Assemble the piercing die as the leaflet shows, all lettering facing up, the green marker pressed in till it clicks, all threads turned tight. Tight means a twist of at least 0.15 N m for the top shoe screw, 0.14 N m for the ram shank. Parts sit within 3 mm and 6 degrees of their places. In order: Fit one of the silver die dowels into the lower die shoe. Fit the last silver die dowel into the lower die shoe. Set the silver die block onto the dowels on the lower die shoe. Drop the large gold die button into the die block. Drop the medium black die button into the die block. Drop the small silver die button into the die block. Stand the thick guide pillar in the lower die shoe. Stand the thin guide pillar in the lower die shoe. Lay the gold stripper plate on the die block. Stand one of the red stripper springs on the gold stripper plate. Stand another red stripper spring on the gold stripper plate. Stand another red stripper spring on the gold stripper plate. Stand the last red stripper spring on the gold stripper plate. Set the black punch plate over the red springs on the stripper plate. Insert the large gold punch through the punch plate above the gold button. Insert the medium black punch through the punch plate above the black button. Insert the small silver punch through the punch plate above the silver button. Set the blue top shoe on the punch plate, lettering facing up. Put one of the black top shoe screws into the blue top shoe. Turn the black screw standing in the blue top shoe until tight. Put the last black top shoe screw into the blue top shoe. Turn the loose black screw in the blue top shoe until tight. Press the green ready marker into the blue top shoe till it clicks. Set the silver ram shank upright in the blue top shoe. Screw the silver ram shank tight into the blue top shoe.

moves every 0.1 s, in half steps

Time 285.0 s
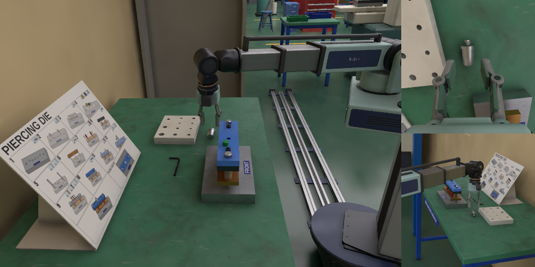C527 R504618506504598517598500480042e526564503

R500502500500500500496
R501520498500498500500
R501538498
R501550498
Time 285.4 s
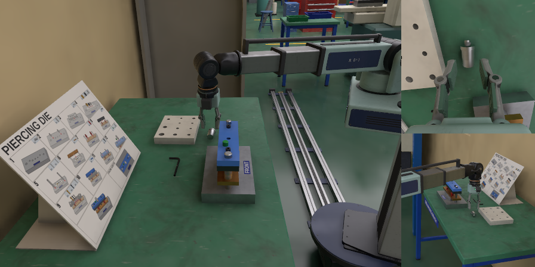C527 R504622505504598517598500481038e526566503

R501550498500498500500
R500546500
R500542500
R500528500
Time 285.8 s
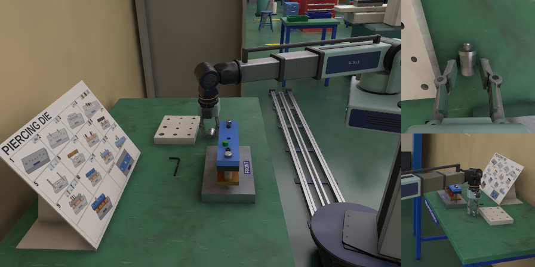C527 R504630505503598517598500482038e526574503

hold
hold
hold
R500500500500500500478
hold
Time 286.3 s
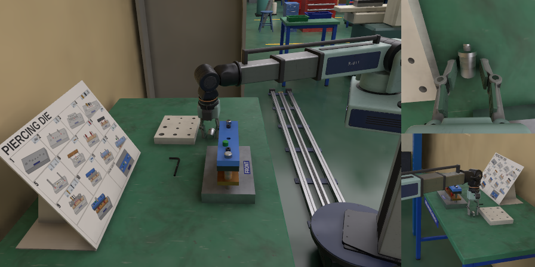C527 R504631505503598517598500482038e526575502

hold
hold
R500496500
R500476500
